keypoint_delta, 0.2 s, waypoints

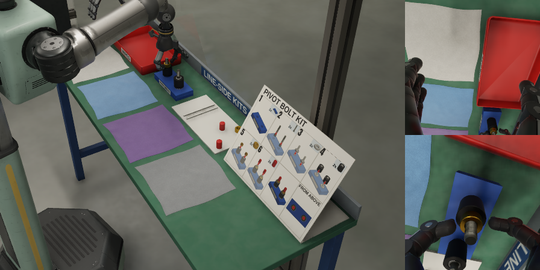R -142 1146 1816, 0 100 0, 61 0 79, 39, tips 0 -30 129, 23 102 130, 0 27 131, -23 97 134. L -398 1003 2024, 0 100 -1, 85 1 52, 126, tips 0 76 145, 23 -74 147, 0 -74 147, -23 -74 147. Base. Camera 1224, 0 64 77, 100 0 0

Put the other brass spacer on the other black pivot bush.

R500489500504500504498500497t500500500i500500500m500500500r500503497 L500500500500500500500500500
